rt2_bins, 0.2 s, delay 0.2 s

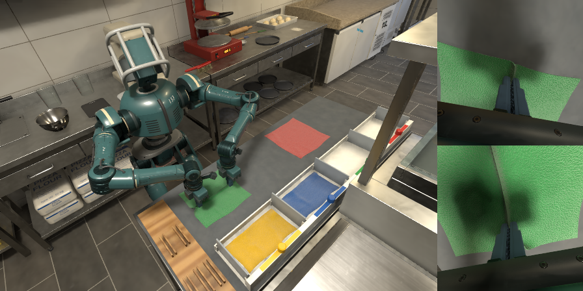R 456 -86 13, 0 0 -100, 100 -1 0, 2. L 464 86 13, 1 0 -100, 100 -1 1, 3. Base. Camera 1037 -361 876, -62 44 -65, 64 76 -9

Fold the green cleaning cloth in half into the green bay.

0 128 128 136 128 128 128 244 128 128 136 128 128 128 242 128 128 128
